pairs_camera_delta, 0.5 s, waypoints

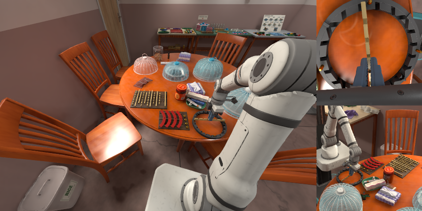R 333 82 676, -1 81 58, -6 58 -81, 5. Camera 597, 0 -68 -73

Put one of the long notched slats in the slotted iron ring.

position x=+0 y=+5 z=+9 grip=-4
